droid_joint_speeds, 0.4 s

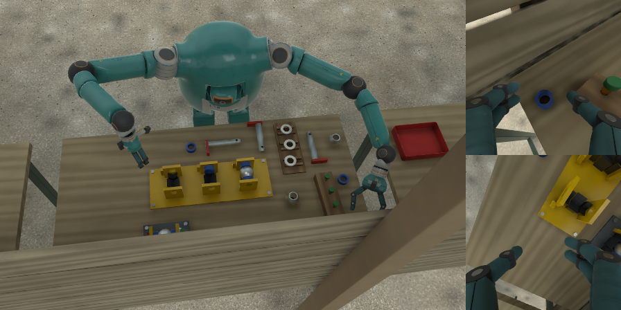R joints 109 98 -75 110 109 -96 3, 420 -369 202, 0 -1 -100, 83 56 -1, 66, tips 0 -42 145, 12 41 147, -12 41 146. L joints 69 78 -55 57 -45 41 -162, 693 478 83, 72 -38 -58, -59 -78 -21, 74, tips 0 46 146, 12 -45 146, -12 -45 147. Torso joints 439. Base. Camera 1209 -130 1558, -48 8 -87, 12 99 2

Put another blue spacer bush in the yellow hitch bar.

[0.00, 0.00, 0.00, 0.00, 0.00, 0.00, 0.00, 0.48, 0.000, 0.000, 0.000, 0.000, 0.000, 0.000, 0.000, 0.000, 0.000, -0.05, -0.08, 0.04, -0.13, 0.06, 0.03, -0.05, 0.41, 0.000, 0.000, 0.000, 0.000, 0.000, 0.000, 0.000, 0.000, 0.000, 0.000, 0.000, 0.000, 0.000]
